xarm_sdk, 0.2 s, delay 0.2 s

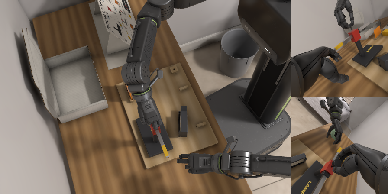R 589 56 227, 0 0 -100, 13 99 0, 20, tips 13 22 104, 20 55 105, 5 54 105, -8 36 47, -18 35 42. L 542 215 148, 15 -36 -92, -84 45 -31, 52, tips 13 -7 104, 20 -71 105, 5 -72 105, -9 -34 55, -18 -33 50. Base. Camera 769 477 1289, -17 -43 -89, -87 49 -7
right.set_servo_cartesian([588.5, 55.9, 227.2, -179.9, 0.1, 172.5])
right.set_gripper_position(209)
right.move_thumb(13.1, 22.1, 104.2)
right.move_index(19.5, 55.0, 105.5)
right.move_middle(5.2, 54.0, 105.1)
right.move_ring(-8.2, 35.9, 46.8)
right.move_little(-18.4, 35.2, 42.5)
left.set_servo_cartesian([542.2, 214.5, 148.4, -161.4, -13.4, -122.7])
left.set_gripper_position(545)
left.move_thumb(12.6, -7.3, 104.3)
left.move_index(20.0, -71.4, 105.3)
left.move_middle(5.1, -71.7, 105.3)
left.move_ring(-8.5, -34.3, 55.0)
left.move_little(-18.0, -32.9, 50.1)
base.move(0.0, 0.0, 0.0)

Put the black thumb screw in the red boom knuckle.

right.set_servo_cartesian([588.8, 53.5, 226.7, -179.9, 0.1, 172.5])
right.set_gripper_position(56)
right.move_thumb(15.5, 43.7, 97.4)
right.move_index(17.8, 42.9, 102.2)
right.move_middle(4.9, 44.3, 101.0)
right.move_ring(-8.2, 36.1, 46.6)
right.move_little(-17.9, 34.4, 43.1)
left.set_servo_cartesian([542.2, 214.6, 148.4, -161.4, -13.4, -122.7])
left.set_gripper_position(544)
left.move_thumb(12.6, -7.1, 104.2)
left.move_index(20.0, -71.5, 105.3)
left.move_middle(5.1, -71.9, 105.3)
left.move_ring(-8.6, -34.3, 54.7)
left.move_little(-17.4, -32.9, 49.4)
